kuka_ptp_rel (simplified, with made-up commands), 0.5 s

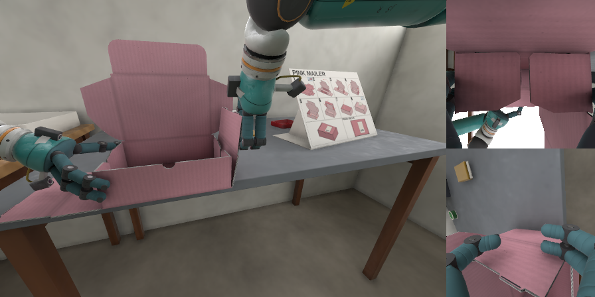R joints 95 65 -73 129 -131 89 97, 518 -168 109, 58 -10 -81, -80 13 -59, 48, tips 0 -33 130, 12 32 131, -12 32 131. L joints 62 55 -44 80 -48 58 4, 544 101 46, 1 -92 -40, 100 -1 5, 126, tips 0 94 131, 12 -86 138, -12 -83 138. Torso joints 413. Base. Camera 189 -26 203, 90 -26 -36, -28 -96 0

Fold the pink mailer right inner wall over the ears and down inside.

R: PTP_REL {A1 -1.02, A2 1.48, A3 -2.48, A4 -0.58, A5 -2.51, A6 -11.20, A7 -10.65}
R: GRIP(47.5)
L: PTP_REL {A1 0.06, A2 0.11, A3 0.06, A4 0.12, A5 0.02, A6 0.00, A7 0.07}
L: SET_middle({middle_x 0.0, middle_y -1.1, middle_z 0.3})
